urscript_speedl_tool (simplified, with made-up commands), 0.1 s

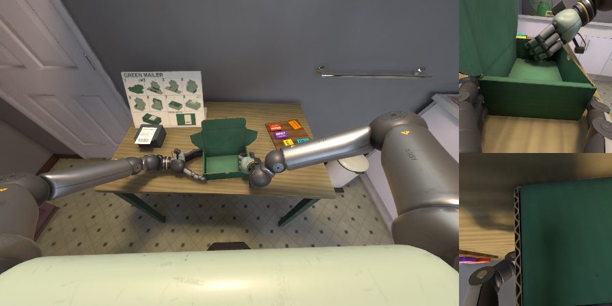R 84 623 424, -9 66 75, -99 -3 -10, 3, tips 0 -14 143, 23 7 144, 0 7 144, -23 8 144. L -126 622 393, 97 22 9, 10 0 -100, 126, tips 0 77 144, 23 -76 146, 0 -74 146, -23 -73 146. Base. Camera 1459, 0 80 59, 100 0 0

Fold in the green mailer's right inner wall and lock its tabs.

right: speedl(in_tool([0.000, 0.000, 0.000, 0.00, 0.00, 0.00]), a=5)
right: rq_move(255)
right: set_thumb([0.000, 0.000, 0.000])
right: set_index([0.000, 0.000, 0.000])
right: set_middle([0.000, 0.000, 0.000])
right: set_ring([0.000, 0.000, 0.000])
left: speedl(in_tool([-0.004, -0.002, -0.018, 0.00, 0.00, 0.00]), a=5)
left: rq_move(0)
left: set_thumb([0.000, 0.000, 0.000])
left: set_index([0.000, -0.010, -0.010])
left: set_middle([0.000, -0.011, -0.010])
left: set_ring([0.000, -0.011, -0.010])
set_base([0.000, 0.000, 0.00])
